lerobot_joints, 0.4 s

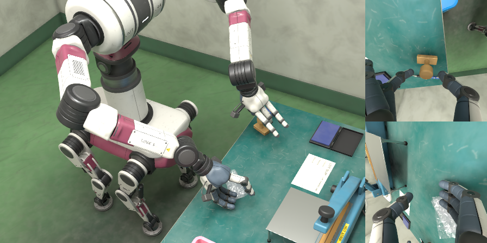R joints 113 48 49 85 -103 -19 -149, 741 -313 44, 60 22 -77, -72 -26 -64, 55, tips 0 -37 145, 23 35 147, 0 36 146, -23 35 147. L joints 107 -5 66 58 -87 -82 43, 654 -8 70, 12 26 -96, -94 34 -2, 51, tips 0 35 144, 23 -102 129, 0 -34 146, -23 -98 133. Torso joints 144. Camera 1226 -1113 1268, -46 56 -69, 83 54 -12
{"right_j1.pos": 112.6, "right_j2.pos": 48.0, "right_j3.pos": 48.8, "right_j4.pos": 85.1, "right_j5.pos": -102.8, "right_j6.pos": -18.5, "right_j7.pos": -148.7, "right_grip.pos": 44, "right_thumb_x.pos": 0.0, "right_thumb_y.pos": -37.3, "right_thumb_z.pos": 145.0, "right_index_x.pos": 23.0, "right_index_y.pos": 35.3, "right_index_z.pos": 146.9, "right_middle_x.pos": 0.0, "right_middle_y.pos": 35.6, "right_middle_z.pos": 146.5, "right_ring_x.pos": -23.0, "right_ring_y.pos": 35.4, "right_ring_z.pos": 146.7, "left_j1.pos": 107.3, "left_j2.pos": -5.3, "left_j3.pos": 66.4, "left_j4.pos": 58.2, "left_j5.pos": -87.1, "left_j6.pos": -81.8, "left_j7.pos": 43.3, "left_grip.pos": 40, "left_thumb_x.pos": 0.0, "left_thumb_y.pos": 34.7, "left_thumb_z.pos": 144.3, "left_index_x.pos": 23.0, "left_index_y.pos": -102.4, "left_index_z.pos": 129.2, "left_middle_x.pos": 0.0, "left_middle_y.pos": -33.6, "left_middle_z.pos": 146.4, "left_ring_x.pos": -23.0, "left_ring_y.pos": -98.1, "left_ring_z.pos": 133.1, "t1.pos": 144.4}

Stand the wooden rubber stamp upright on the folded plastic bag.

{"right_j1.pos": 112.5, "right_j2.pos": 47.9, "right_j3.pos": 48.8, "right_j4.pos": 85.0, "right_j5.pos": -102.8, "right_j6.pos": -18.5, "right_j7.pos": -148.7, "right_grip.pos": 43, "right_thumb_x.pos": 0.0, "right_thumb_y.pos": -36.9, "right_thumb_z.pos": 144.9, "right_index_x.pos": 23.0, "right_index_y.pos": 35.2, "right_index_z.pos": 147.0, "right_middle_x.pos": 0.0, "right_middle_y.pos": 36.0, "right_middle_z.pos": 146.6, "right_ring_x.pos": -23.0, "right_ring_y.pos": 35.8, "right_ring_z.pos": 146.8, "left_j1.pos": 104.8, "left_j2.pos": 4.0, "left_j3.pos": 74.6, "left_j4.pos": 60.6, "left_j5.pos": -80.7, "left_j6.pos": -77.0, "left_j7.pos": 36.3, "left_grip.pos": 41, "left_thumb_x.pos": 0.0, "left_thumb_y.pos": 35.0, "left_thumb_z.pos": 144.3, "left_index_x.pos": 23.0, "left_index_y.pos": -102.4, "left_index_z.pos": 129.1, "left_middle_x.pos": 0.0, "left_middle_y.pos": -33.2, "left_middle_z.pos": 146.4, "left_ring_x.pos": -23.0, "left_ring_y.pos": -102.7, "left_ring_z.pos": 128.9, "t1.pos": 144.5}
